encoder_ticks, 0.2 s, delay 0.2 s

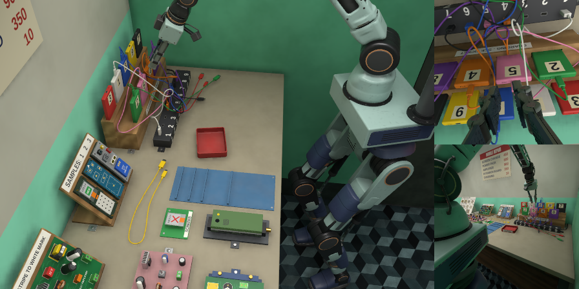R joints 28 37 7 84 -6 31 -10, 667 -269 238, 43 -17 -89, 19 98 -9, 21. Torso joints 397. Base. Camera 676 949 1044, -13 -69 -71, -98 18 0
2365,2471,2124,3007,1985,2402,1936,21,397,0,0,2048

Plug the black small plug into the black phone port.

2492,2510,2179,3026,1996,2525,1745,21,397,0,0,2048
